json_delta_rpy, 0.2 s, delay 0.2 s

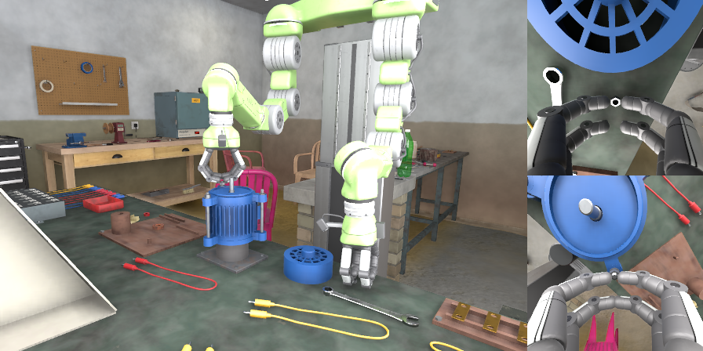R 480 -84 174, -5 -7 -100, 77 -64 0, 6, tips 18 -11 131, 18 11 130, -18 5 130, -18 -6 131. L 434 296 3, -2 8 -100, -98 -22 0, 14, tips 19 15 130, 18 -15 130, -18 -15 131, -18 15 130. Base. Camera 1076 573 356, -75 -64 -18, -65 76 1

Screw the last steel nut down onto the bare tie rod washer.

{"right": {"rotation": {"roll": 0.1, "pitch": 0.1, "yaw": -0.5}, "grip": 0.00}, "left": {"position": {"x": 0.2, "y": 0.3, "z": -0.2}}}
